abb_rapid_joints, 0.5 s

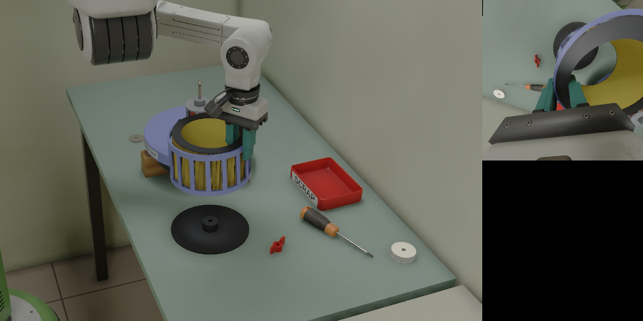R joints -124 75 105 129 -70 -88 -82, 481 246 214, 0 0 -100, -97 26 0, 26. Torso joints 513. Base. Camera 760 -981 998, -18 82 -54, 97 24 3
MoveAbsJ [-124.4,75.4,104.6,129.0,-69.6,-88.1,-81.7], vmax, fine, tool0;
g_MoveTo 26.3;
Set_torso [513.3];
Set_base [0.0,0.0,0.0];

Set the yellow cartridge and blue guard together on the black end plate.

MoveAbsJ [-122.5,66.7,117.7,122.4,-55.4,-81.6,-83.3], vmax, fine, tool0;
g_MoveTo 20.2;
Set_base [0.3,0.0,0.0];
